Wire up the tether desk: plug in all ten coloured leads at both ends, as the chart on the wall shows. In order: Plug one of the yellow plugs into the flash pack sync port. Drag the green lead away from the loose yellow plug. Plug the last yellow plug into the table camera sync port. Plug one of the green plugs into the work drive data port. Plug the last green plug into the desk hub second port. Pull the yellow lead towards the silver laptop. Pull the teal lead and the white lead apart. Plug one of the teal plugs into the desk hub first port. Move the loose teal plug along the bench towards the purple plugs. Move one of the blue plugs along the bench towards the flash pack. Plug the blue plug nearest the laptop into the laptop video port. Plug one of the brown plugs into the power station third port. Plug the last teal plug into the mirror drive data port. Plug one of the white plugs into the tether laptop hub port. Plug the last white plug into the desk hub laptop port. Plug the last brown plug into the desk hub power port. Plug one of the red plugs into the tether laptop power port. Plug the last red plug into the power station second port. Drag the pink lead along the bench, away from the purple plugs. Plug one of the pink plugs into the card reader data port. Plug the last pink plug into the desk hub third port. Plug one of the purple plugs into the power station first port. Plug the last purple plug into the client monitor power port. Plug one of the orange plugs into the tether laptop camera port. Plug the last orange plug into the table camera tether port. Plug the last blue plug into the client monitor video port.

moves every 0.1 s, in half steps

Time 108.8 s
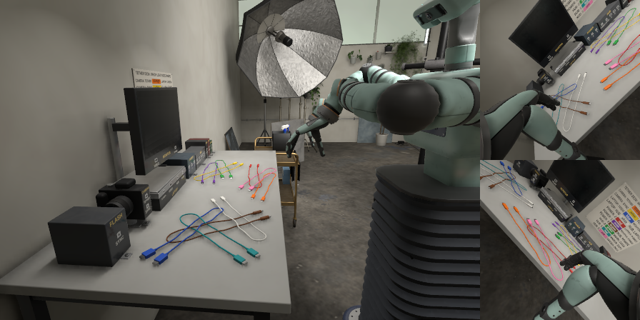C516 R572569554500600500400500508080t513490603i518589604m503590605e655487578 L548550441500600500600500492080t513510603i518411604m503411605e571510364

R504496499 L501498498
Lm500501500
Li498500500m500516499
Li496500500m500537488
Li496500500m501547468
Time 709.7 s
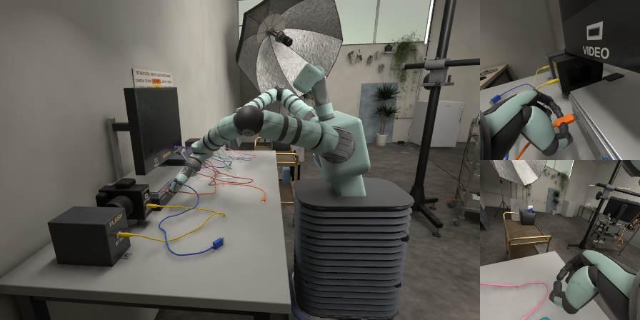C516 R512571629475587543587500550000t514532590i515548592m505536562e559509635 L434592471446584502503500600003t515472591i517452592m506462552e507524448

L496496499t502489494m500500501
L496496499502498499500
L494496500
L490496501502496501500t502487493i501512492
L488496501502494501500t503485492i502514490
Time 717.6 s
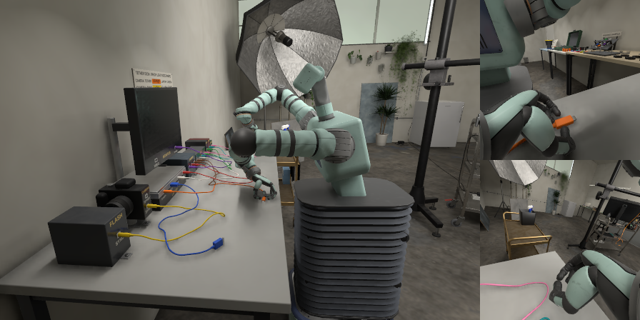C516 R512571629475587543587500550000t514532590i515548592m505536562e559509635 L520606481488574434402500518012t514479590i515443591m506464562e503542452

Lt500500501
hold
Lt500498500i500502500
Lt500495500i500505500
hold
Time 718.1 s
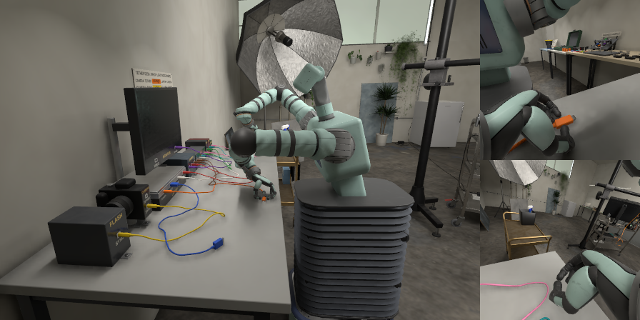C516 R512571629475587543587500550000t514532590i515548592m505536562e559509635 L520606480488574434402500518008t515476590i515446591m506464562e503542452

Li501505500
Lt500498500i501505500
Lt500498500i501505500
Lt500501500i499500500
Lt500492496i501508495m500500499
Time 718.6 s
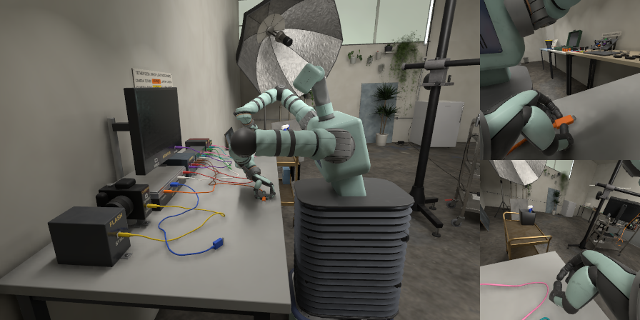C516 R512571629475587543587500550000t514532590i515548592m505536562e559509635 L520606480488574434402500518004t515474591i515450592m506464562e503542452

Lt502483490i504516489m500500497
Lt501485492i503515491
Lt501490495i502511494m500500497
Lt501489495m500500497
Li502511494
Lm500500497
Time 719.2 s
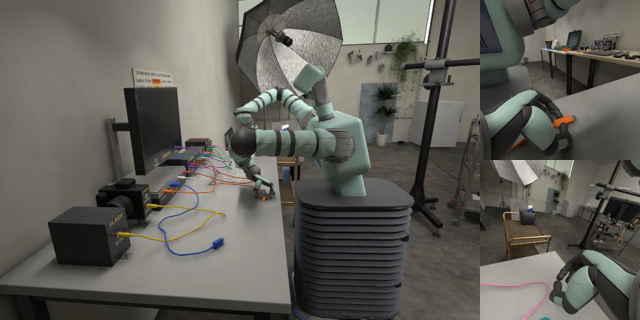C516 R512571629475587543587500550000t514532590i515548592m505536562e559509635 L520606480488574434402500518002t515473590i516451591m506464557e503542452

hold
L502496499
L502486499m500500498
L501468498500502500500
L501438496500512500500
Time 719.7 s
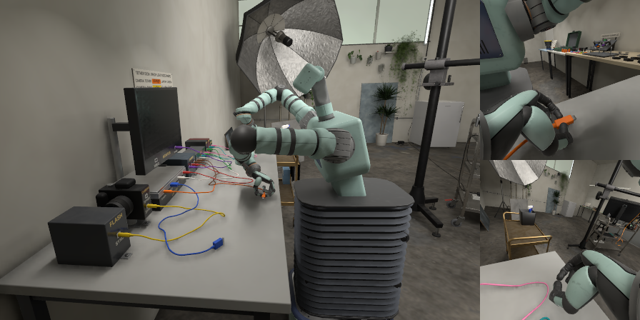C516 R512571629475587543587500550000t514532590i515548592m505536562e559509635 L520601480487574434402500520002t515473590i515451592m506464554e503540452

L498414492498522501500t501488494i502512493m500499499
L481418482498530501500t501485492i503514491
L463436469498534501500t502483490i503516489m500499499
L447458458498534499500t503481489i503518487
L438476453498536501500t503479487i504520485
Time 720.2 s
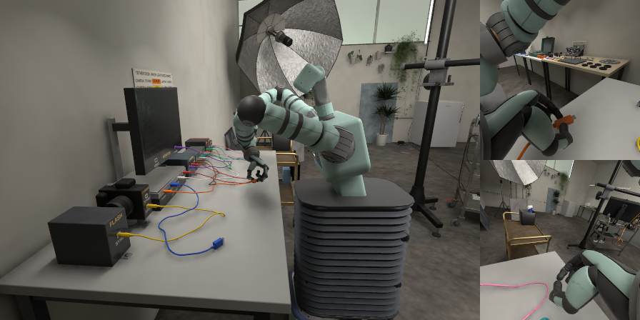C516 R512571629475587543587500550000t514532590i515548592m505536562e559509635 L510584473468574441412501548003t515473591i515452592m506462553e509517452

L435484449498536501500t503477484i505521483
L435486449498536501500
L435488449498536501500
L435488449499538502500
L435488449499538502500
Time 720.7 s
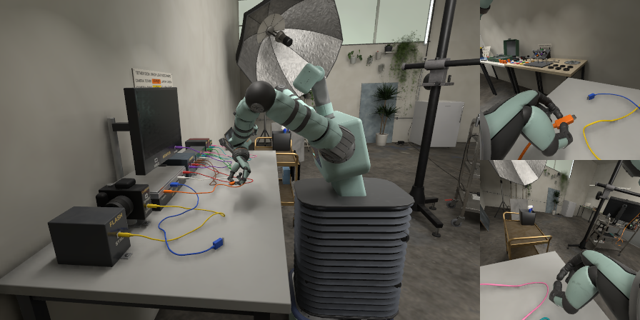C516 R512571629475587543587500550000t514532590i515548592m505536562e559509635 L490581460450574455434501575003t515472591i516451592m506462553e516507447

L435488449499536502500
L434488447499536502500
L434490447498538501500
L434488447498538501500
L432488448501536502500
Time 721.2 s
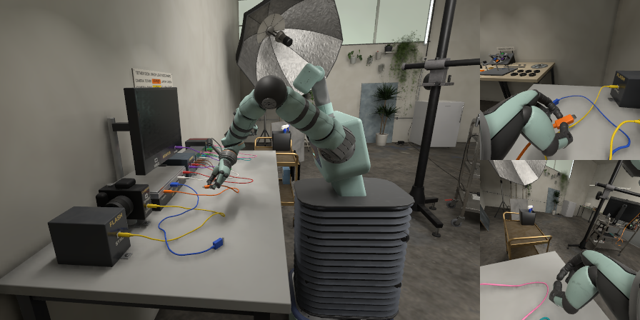C516 R512571629475587543587500550000t514532590i515548592m505536562e559509635 L470579447438574474463502593002t516472591i516451592m506462553e522504436

L433490450501536502500
L431492452499538502500
L426494458499538502500
L422500465499536502500
L419508476499536504500
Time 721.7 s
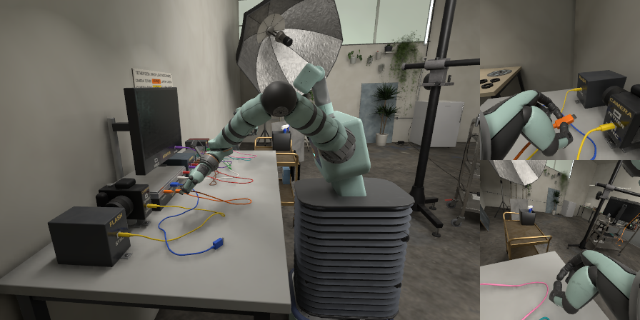C516 R512571629475587543587500550000t514532590i515548592m505536562e559509635 L449579437432573496496502600002t516472591i516451592m506462553e526508424

L420512488501536504500
L433512497501526502500
L452510500501514502500
L471506501
L486502502
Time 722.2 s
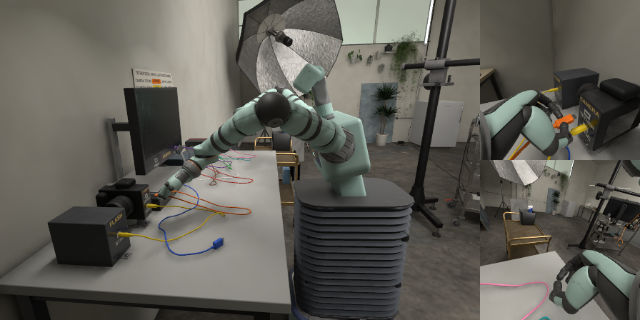C516 R512571629475587543587500550000t514532590i515548592m505536562e559509635 L435582437432573507512502599002t516472591i516451592m506462553e522514423

L494500500t502479485i505521484
Lt501483489i504517488m500499499
Lt500487492i503514491
Lt500490494i503511493
L502496499500502500500
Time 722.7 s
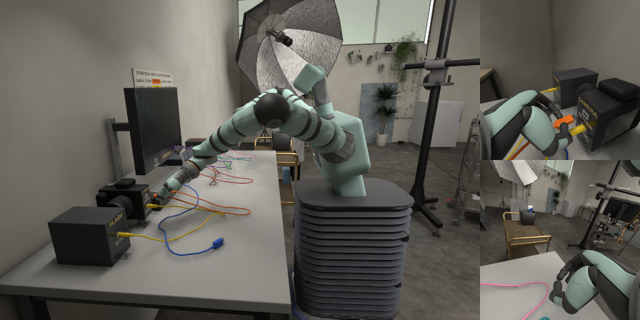C516 R512571629475587543587500550000t514532590i515548592m505536562e559509635 L434582437431572507513502599003t516473591i515452592m506461552e522515424

Lt500489494
hold
hold
L494498502499496496500
L486498504499494490500
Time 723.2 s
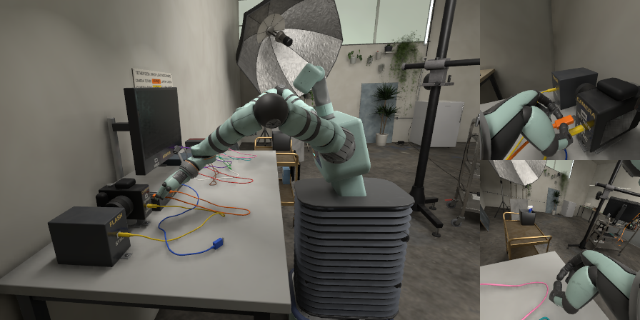C516 R512571629475587543587500550000t514532590i515548592m505536562e559509635 L433582438433574506511502599004t515473590i515452592m506461552e521515424

L485498504501492487500
L486498504501494487500
L490496503
L494496502
L496496499500498500500
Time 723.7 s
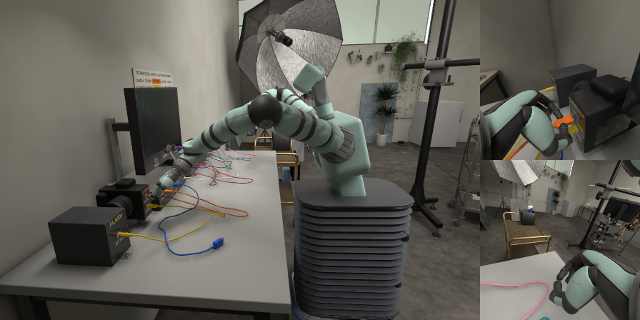C516 R512571629475587543587500550000t514532590i515548592m505536562e559509635 L429583438439579504508501600004t515473590i515452592m506461552e518516429

L492496500
L490496503501498502500
L488496503502496501500t502487493i503513491m500501501
Lt503485492i503516489
Lt504483490i504518487
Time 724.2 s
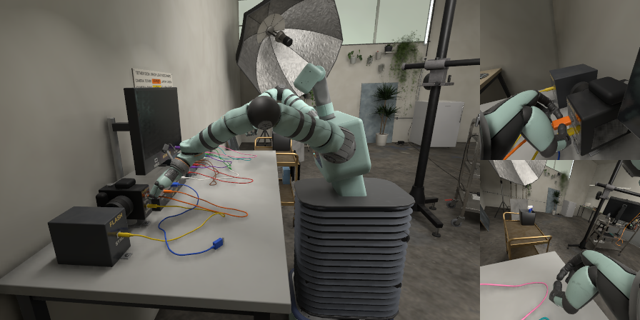C516 R512571629475587543587500550000t514532590i515548592m505536562e559509635 L428582438438579503505500600003t512472590i516451592m506462553e516517431

Lt505480489i505519485
Lt505479487i505521483
Lt505478486i505522482
hold
Lt506478486
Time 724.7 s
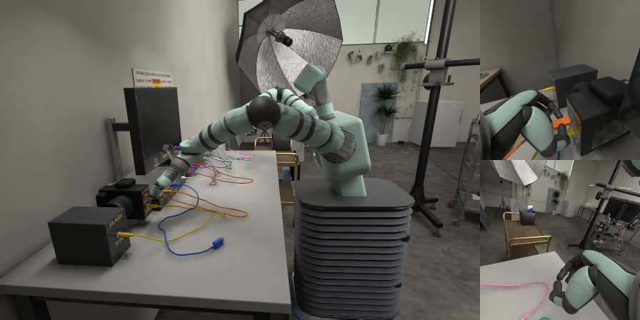C516 R512571629475587543587500550000t514532590i515548592m505536562e559509635 L428582438438579503505500600003t512472590i515451592m506462553e516517431

L494496502
L490496503500500500500
L491496505
L493496504500500500500
hold
hold
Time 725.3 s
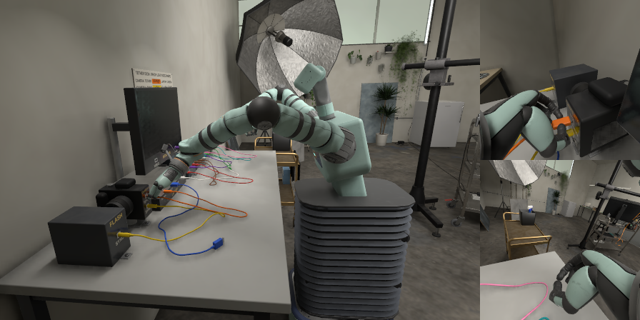C516 R512570629475587543587500550000t514532590i515548592m505536562e559509635 L427582438439579503504499600002t512472590i515451592m506462553e516517431

L493496506502494501500
L494496508504488501500
L492498508504492499500
L489496507502498499500
L489496505
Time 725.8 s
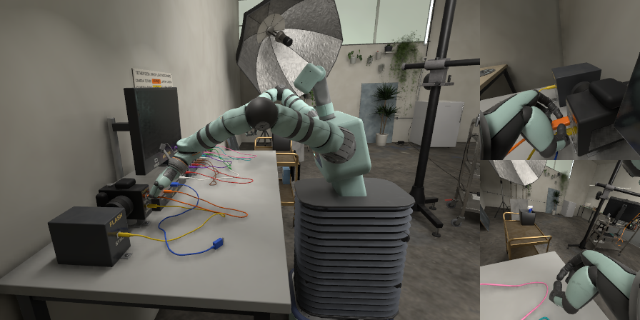C516 R512571629475587543587500550000t514532590i515548592m505536562e559509635 L427582439439579502498496600002t511472590i515451592m506462553e515518433

L491496505500500500500
hold
L493498506
hold
Lt508478486
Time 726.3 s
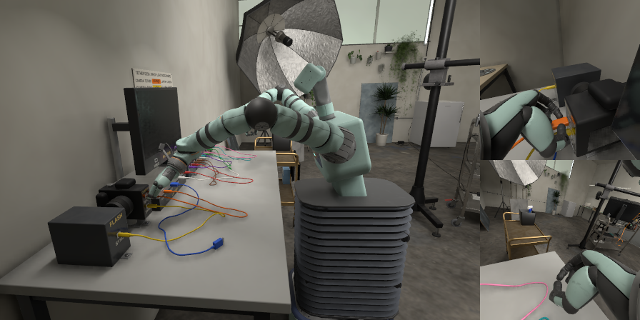C516 R512570629475587543587500550000t514532590i515548592m505536562e559509635 L426582439439579502498496600002t511472590i515451592m506462553e514518433

hold
L491498505
hold
L491498505
L491496505
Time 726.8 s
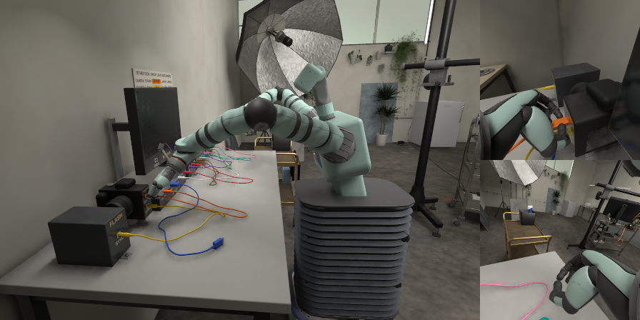C516 R512571629475587543587500550000t514532590i515548592m505536562e559509635 L426582439439579502498496600002t512472590i515451592m506462553e514518434

hold
hold
hold
L489498505
L487498506
Lt506478486i505522482
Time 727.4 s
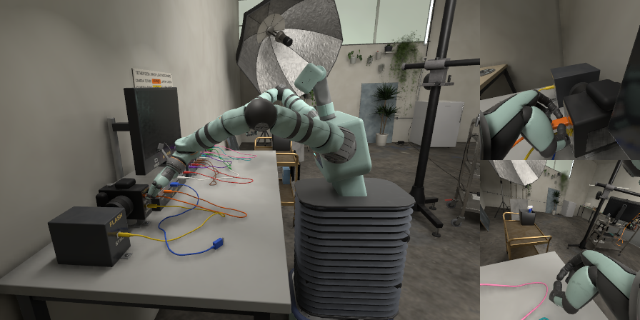C516 R512570629475587543587500550000t514532590i515548592m505536562e559509635 L425582439439579501498496600002t512472590i515451592m506462553e514519434

L487498506
hold
hold
L493498504t505483490i504518487
L497498505t502494498i501507497
L501498504t500501500i500499500
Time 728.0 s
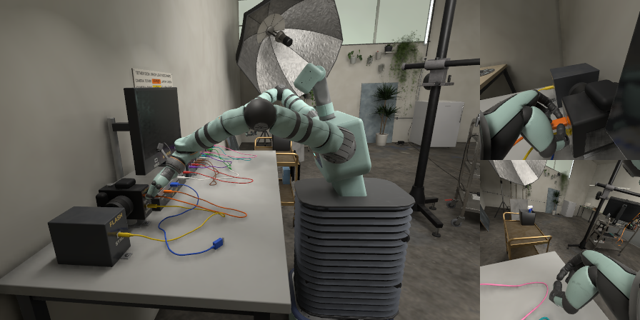C516 R512571629475587543587500550000t514532590i515548592m505536562e559509635 L425582439439579502498496600002t511471589i515450592m506462553e514519434

L503498503500500500500t500502500
L505498503t500503500i500498500
L509494502t500503500i500498500
L516484500t500505500i499495499m500500502
L528472497t502503501m500501505
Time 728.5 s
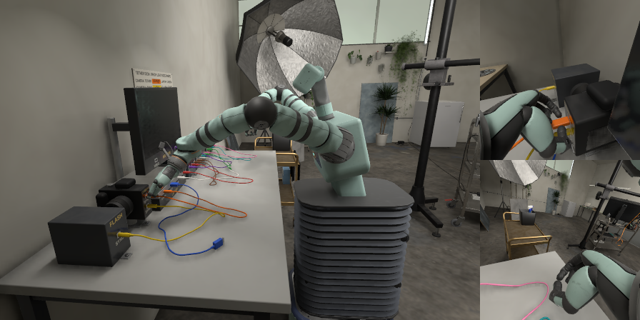C516 R512571629475587543587500550000t514532590i515548592m505536562e559509635 L427580439439579502498496600009t511476589i515445592m506463554e515517433

L552458492499496498500t503502501m500500505e529476469
L571454487500490494500i500499500m500500505e536474463
L576468484501482489500i500501500m500500505
L573488480500474485500
L571504479501470481500e508496492
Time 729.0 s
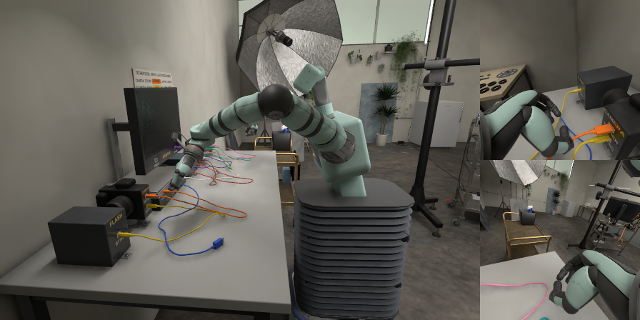C516 R512571629475587543587500550000t514532590i515548592m505536562e559509635 L446573435446584493482497598010t514477590i514444592m506463561e524509425

L569510479503468481500e503506489
L568514477504468482500m500500501
L570514475504470482500e507506486
L570514475505470482500e509512479
L570514475505468482500e509510481
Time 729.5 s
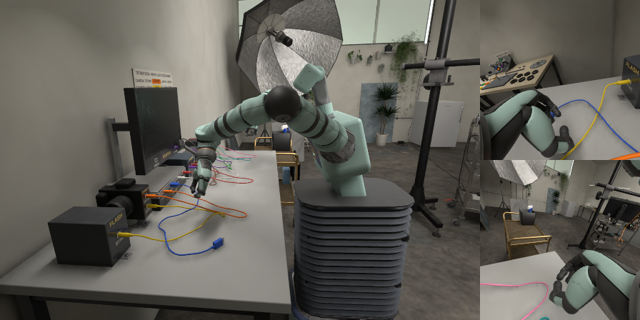C516 R512571629475587543587500550000t514532590i515548592m505536562e559509635 L465578428463592484455498589010t514477590i514444592m506463562e528510419

L570516475508468483500
L568516475508470483500
L567516474508470483500e517518471
L567518472510468485500e520524466
L561528465511468487500
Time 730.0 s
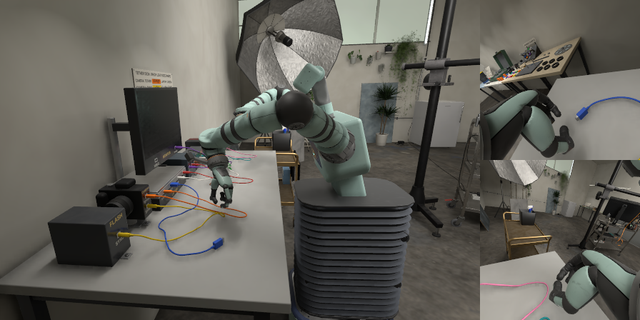C516 R512571629475587543587500550000t514532590i515548592m505536562e559509635 L484583420481597484431499572010t514477590i514444592m506463562e534514411

L550536464511472487500
L525538469508482490500
L500532477503490495500e490530492
L492520488
L496510493
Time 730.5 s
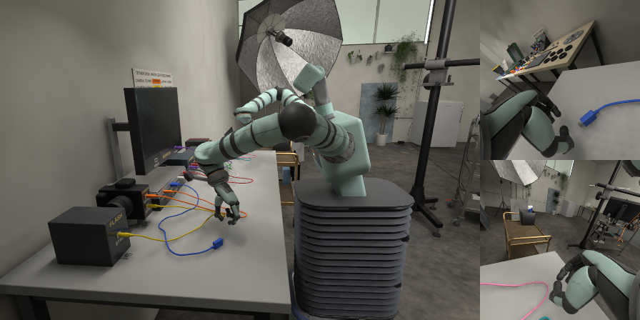C516 R512571629475587543587500550000t514532590i515548592m505536562e559509635 L487593414489598486422500563010t514477590i514444592m506463562e535521406

L501502496
L501498498
L502498499
hold
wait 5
L502496501
